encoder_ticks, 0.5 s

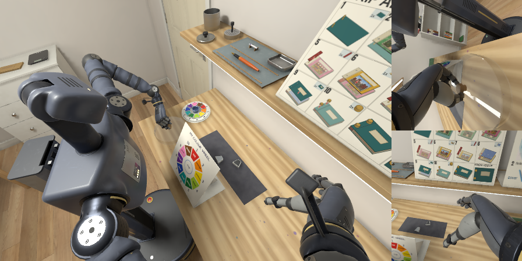R joints 87 55 -36 91 -83 92 -138, 526 -258 526, -8 57 -82, 99 15 0, 96, tips 15 -12 123, 21 106 124, 4 106 125, -13 107 122, -28 104 102. L joints 60 116 -103 125 -40 48 25, 233 369 115, 48 -20 -85, 38 92 0, 12, tips 16 -27 124, 15 -63 125, 7 -44 64, -10 -41 57, -21 -41 52. Torso joints 710. Camera 331 -354 915, 5 63 -78, 98 -20 -10
3037,2675,1634,3085,1104,3100,480,96,15,-12,123,21,106,124,4,106,125,-13,107,122,-28,104,102,2734,3369,880,3469,1592,2596,2334,12,16,-27,124,15,-63,125,7,-44,64,-10,-41,57,-21,-41,52,710

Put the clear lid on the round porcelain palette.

3037,2676,1634,3086,1104,3099,479,96,15,-12,123,21,106,124,4,106,125,-13,107,122,-28,104,102,2738,3351,921,3393,1696,2430,2502,0,17,-42,120,18,-47,120,7,-45,63,-10,-43,56,-21,-42,51,710
